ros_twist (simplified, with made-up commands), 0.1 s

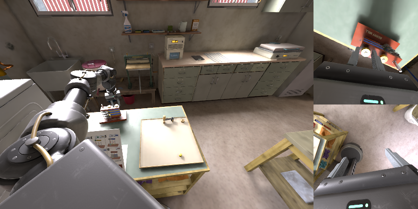R 450 -468 1202, 0 0 -100, 0 -100 0, 110. L 474 704 946, -1 0 -100, -84 53 1, 35. Base. Head 35 41. Camera 119 48 1542, 61 43 -66, 57 -82 0

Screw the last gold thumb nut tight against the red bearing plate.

right_twist: {linear: {x: 0.000, y: 0.000, z: 0.000}, angular: {x: 0.00, y: 0.00, z: 0.00}}
right_gripper: {position: 0.110}
left_twist: {linear: {x: 0.000, y: 0.000, z: 0.000}, angular: {x: 0.00, y: 0.00, z: 1.05}}
left_gripper: {position: 0.035}
cmd_vel: {linear: {x: 0.000, y: 0.000}, angular: {z: 0.00}}
head: {pan: 0.00, tilt: 0.00}
